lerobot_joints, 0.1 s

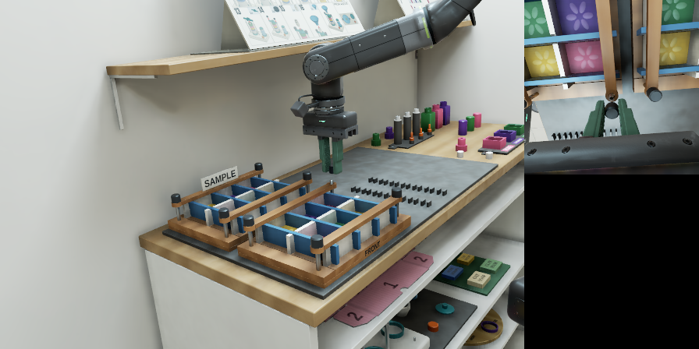R joints -48 31 75 0 74 116, 449 338 111, 0 -1 -100, 93 38 0, 19. Torso joints 327. Base. Camera -386 845 414, 88 -36 -30, -40 -91 -9
{"j1.pos": -48.2, "j2.pos": 30.9, "j3.pos": 75.0, "j4.pos": -0.2, "j5.pos": 74.3, "j6.pos": 116.1, "grip.pos": 17, "t1.pos": 326.8, "forward.pos": 0.0, "left.pos": 0.0, "turn_left.pos": 0.0}

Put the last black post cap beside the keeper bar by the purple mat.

{"j1.pos": -49.1, "j2.pos": 31.4, "j3.pos": 74.6, "j4.pos": 0.2, "j5.pos": 74.0, "j6.pos": 116.9, "grip.pos": 0, "t1.pos": 326.8, "forward.pos": -0.1, "left.pos": 0.1, "turn_left.pos": 0.0}
